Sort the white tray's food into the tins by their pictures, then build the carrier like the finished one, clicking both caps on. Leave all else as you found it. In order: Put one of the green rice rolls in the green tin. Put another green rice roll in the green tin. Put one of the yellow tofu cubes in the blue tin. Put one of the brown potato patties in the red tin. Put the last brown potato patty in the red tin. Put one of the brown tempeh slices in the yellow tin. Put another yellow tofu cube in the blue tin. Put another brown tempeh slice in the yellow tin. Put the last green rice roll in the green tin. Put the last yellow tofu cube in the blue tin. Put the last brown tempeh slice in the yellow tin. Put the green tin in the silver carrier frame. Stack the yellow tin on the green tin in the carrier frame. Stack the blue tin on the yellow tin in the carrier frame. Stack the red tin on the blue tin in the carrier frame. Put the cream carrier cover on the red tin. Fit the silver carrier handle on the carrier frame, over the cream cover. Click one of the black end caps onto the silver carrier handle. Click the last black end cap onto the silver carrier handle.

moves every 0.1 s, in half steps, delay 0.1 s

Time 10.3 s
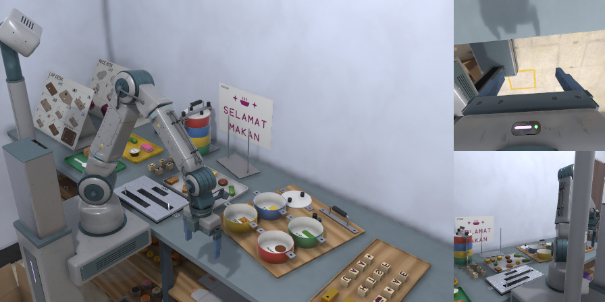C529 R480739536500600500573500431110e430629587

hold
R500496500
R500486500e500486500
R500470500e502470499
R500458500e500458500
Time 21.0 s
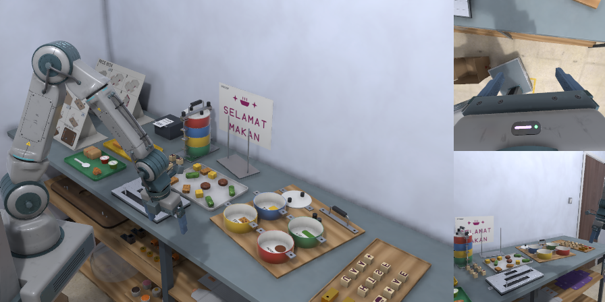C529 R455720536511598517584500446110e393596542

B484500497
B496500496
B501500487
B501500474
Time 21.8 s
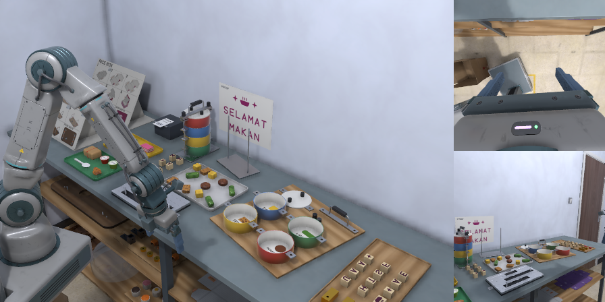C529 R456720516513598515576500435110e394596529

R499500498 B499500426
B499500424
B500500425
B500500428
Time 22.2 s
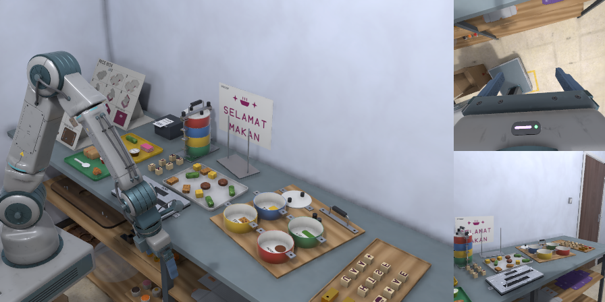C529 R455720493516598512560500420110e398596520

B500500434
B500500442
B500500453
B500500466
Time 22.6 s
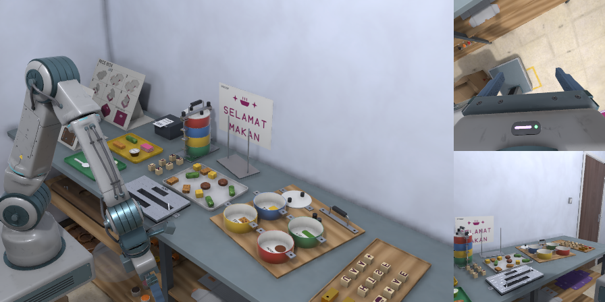C529 R451720474518598509543500410110e400596511

B500500479
R501500502 B501500493
B508500501
B519500506
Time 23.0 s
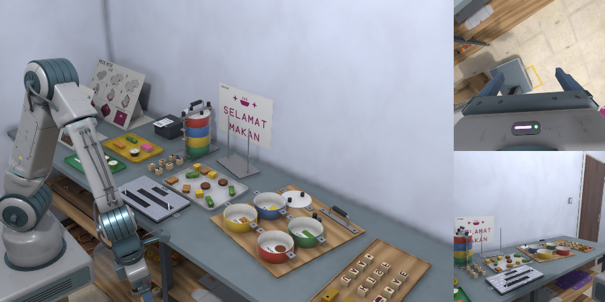C529 R450720469519598508538500408110e400596507

R504500503 B531500509
B542501512
B552501513
B559501513
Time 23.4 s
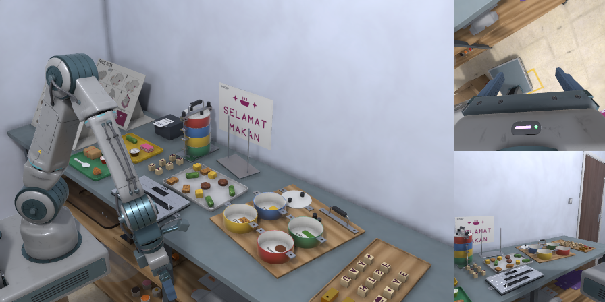C529 R462720482519598508541500409110e409596516

B563501513
B564501515
B564501515
B561501514
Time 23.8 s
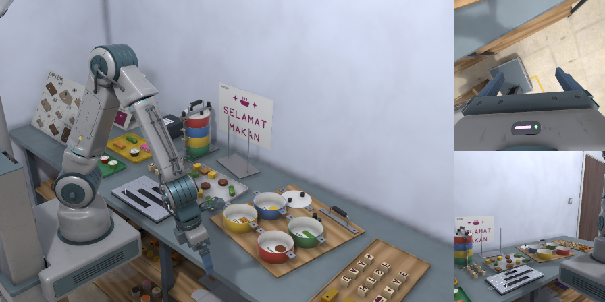C529 R484720505518598509545500411110e429596536

B555501513
B547501511
B538500508
B526500505
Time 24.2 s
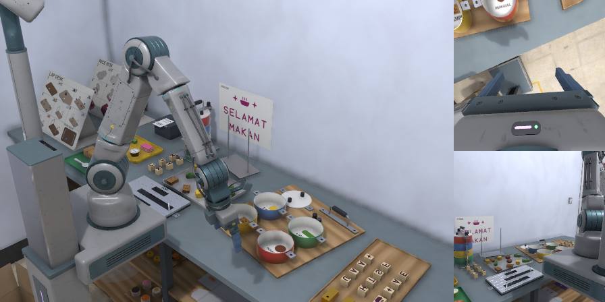C529 R501720525518598509548500413110e446596555

B514500503
hold
hold
hold
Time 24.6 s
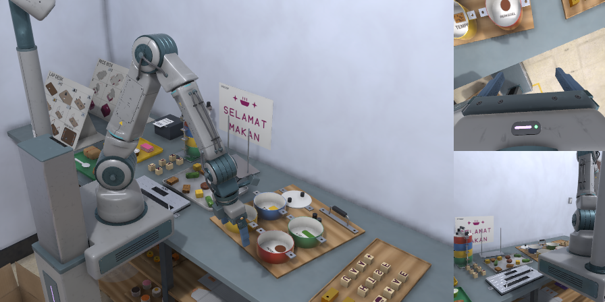C529 R505720529518598510549500413110e451596561

hold
hold
R498500525500498500460
R496500553500496500460
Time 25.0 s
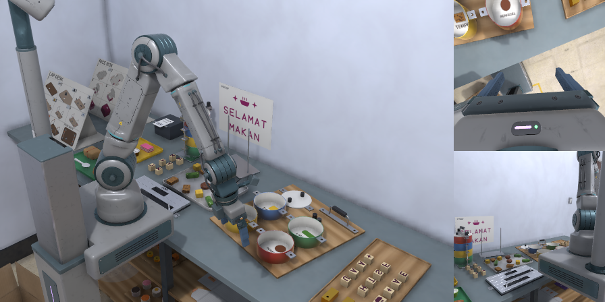C529 R505720530518598510549500413110e451596561

R493500580498488501460
R490500597497478504463
R490500606498472505500
R490500611498466505500
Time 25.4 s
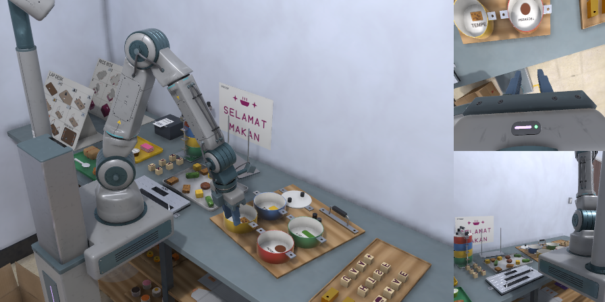C529 R503720548515598510559499419034e446594566

R488500612497464504500
R488500612497464504500
R485500611497466504500
R485500611497466504500
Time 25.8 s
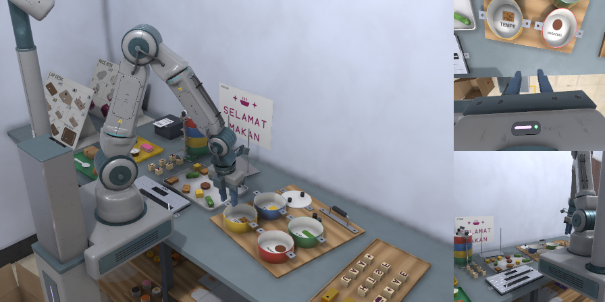C529 R501720572509599511578500438034e442593572

R483500610497464504500
R480500609496464502500
R479504607496464502500
R477508608496464502500
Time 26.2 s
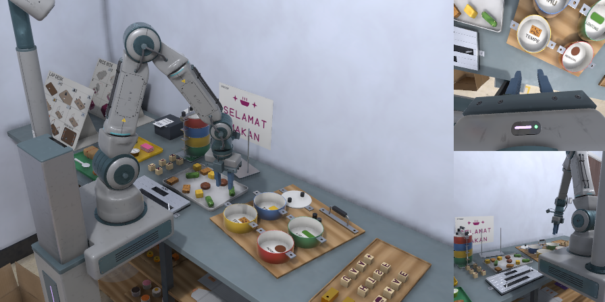C529 R497720596505599509592499461034e440593578

R477514606496466502500
R474520605496466502500
R472530601496464502500
R473538599496464500500
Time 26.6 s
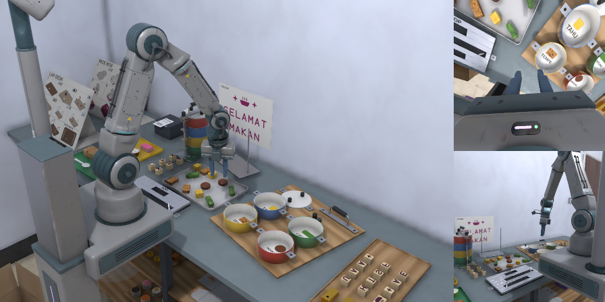C529 R491724619501600507599500486034e442596588

R474552591496464500500e519534575
R474564583496466500500
R476578566496466500500
R480588551496466500500
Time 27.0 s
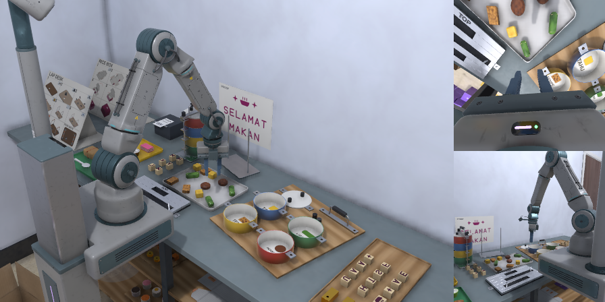C529 R486736638500600503599500513034e446603604

R484594532497472499500
R488590517497480499500
R494572505499490498500
R496552500502496499500
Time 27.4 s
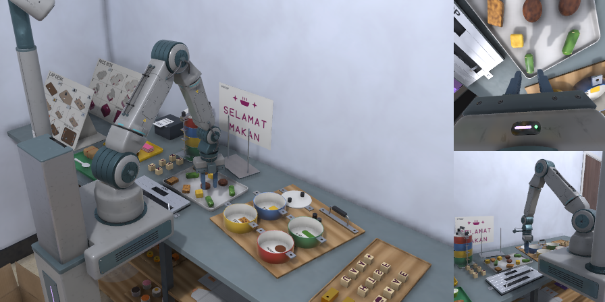C529 R482756644500600499595501531034e455616618

R497526499
R499508498500500500500
hold
hold
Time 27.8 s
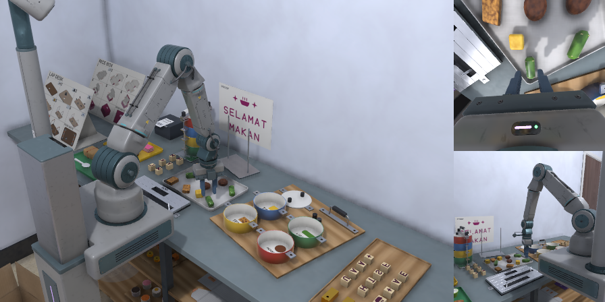C529 R482761644500600500595500532034e458621621

hold
hold
hold
R503520501
R505542502500502500500
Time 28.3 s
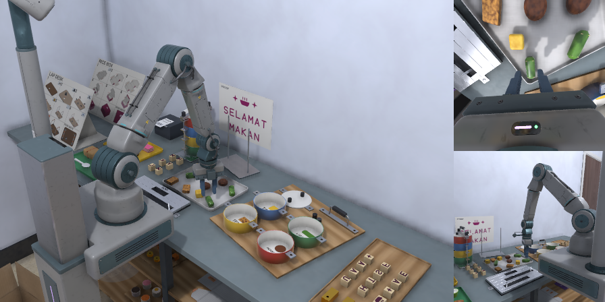C529 R482761644500600500595500532034e458621621

R505550502
R503542501
R502524499
hold
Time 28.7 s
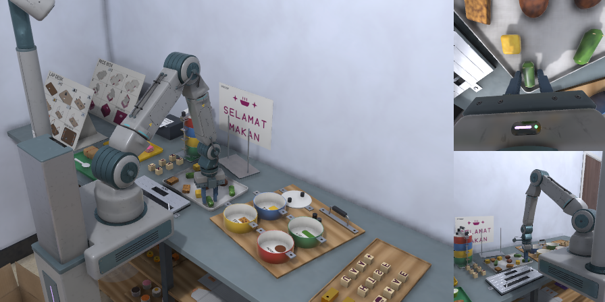C529 R483771644500600500595500531034e463628625

R500500500
hold
R500500500500500500492
hold
hold
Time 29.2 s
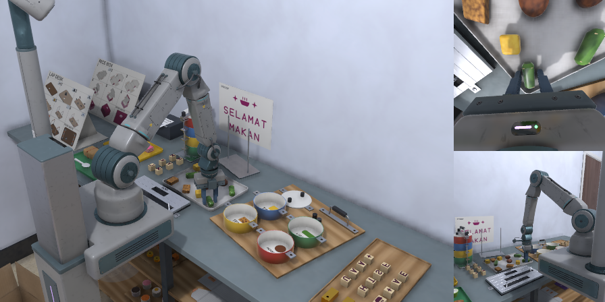C529 R483771644500600500595500531026e463629626

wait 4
R500500500500500500497
R500500500500500500497
hold
hold
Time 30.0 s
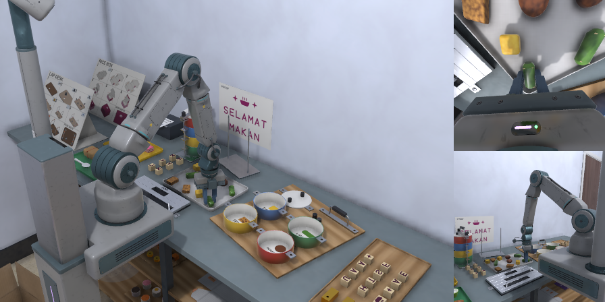C529 R483771644500600500595500531023e463629626

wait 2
R500476500
R502450499
R512428492500502500500
R527420483500506500500
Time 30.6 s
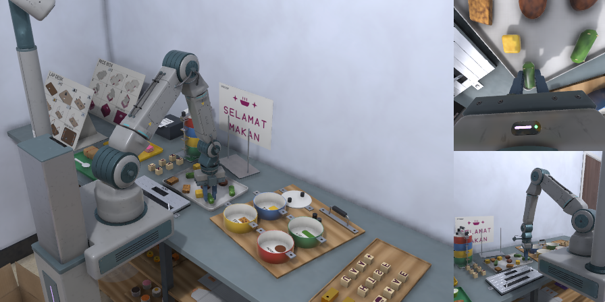C529 R483766644500600500595500531023e461625623

R551428467500510500500
R570444456500512500500e507470455
R583464450500514500500
R588478448500516500500
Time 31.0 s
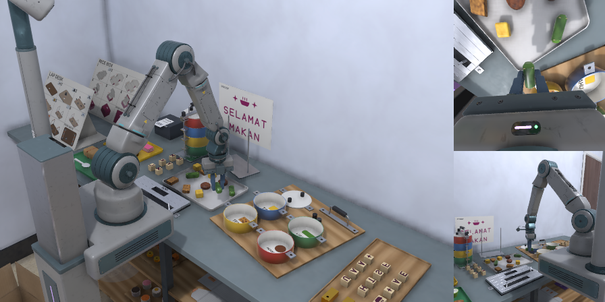C529 R493751638500600500597500525023e459615613

R591488444500516500500
R591492444500516500500
R589496445500516500500
R589500445500516500500
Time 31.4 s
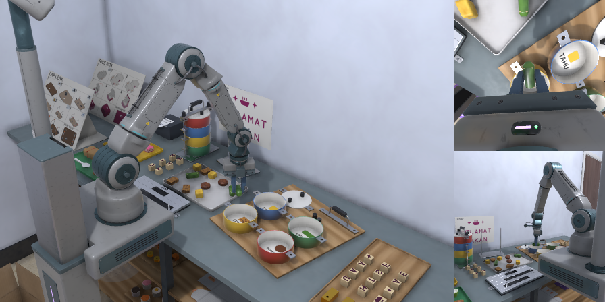C529 R512748626500600500599500513023e468616605

R592500446500514500500
R592500446500514500500
R589500445499516498500e540532481
R589500445499516498500e541534483
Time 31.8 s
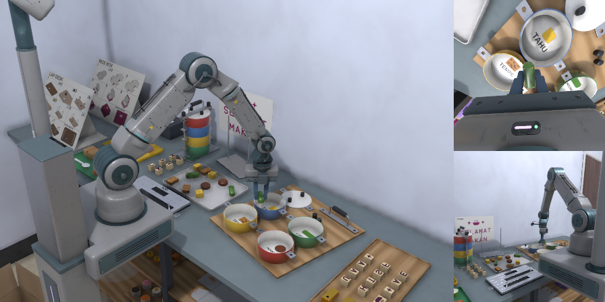C529 R532748614499600500600501502023e478621599

R592500446500516500500e543538478
R591500444500516500500
R591504444500516500500
R588506448499514498500
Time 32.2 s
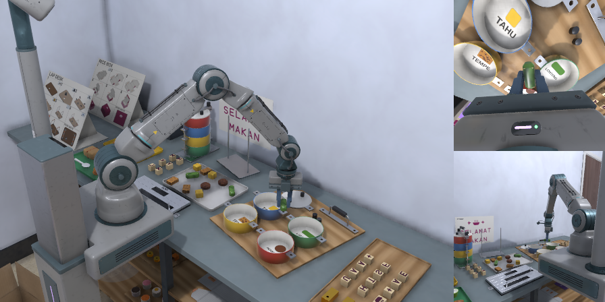C529 R552748602499600500599501490023e488630594

R583512450499512498500
R573516457500510500500
R554522468
R533526480501502497500
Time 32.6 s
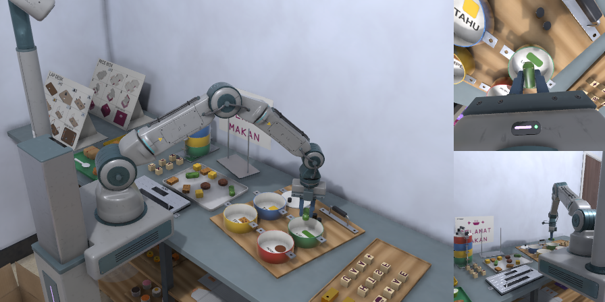C529 R570750591499600500598501480023e498642588

R515516491
hold
hold
R498500501
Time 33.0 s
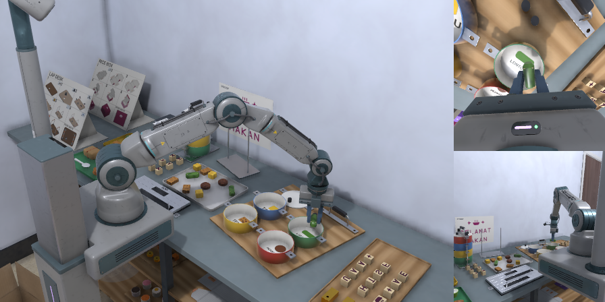C529 R574754589500600500598500479023e501647586

hold
hold
hold
R503516501
R503536501
